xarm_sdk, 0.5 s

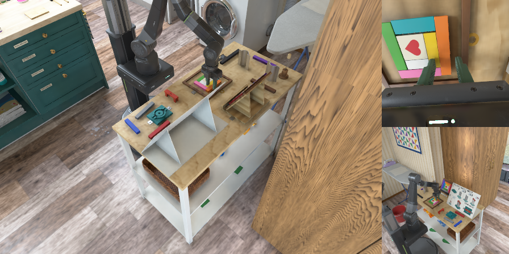R 529 73 879, 0 0 -100, 100 -2 0, 38. Base. Camera 1271 -834 1949, -45 44 -78, 73 68 -4
arm.set_servo_cartesian([528.5, 72.6, 878.6, -179.8, 0.1, 88.7])
arm.set_gripper_position(290)
base.move(0.0, 0.0, 0.0)

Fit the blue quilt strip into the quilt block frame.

arm.set_servo_cartesian([525.0, 11.1, 904.9, -180.2, 0.2, 77.3])
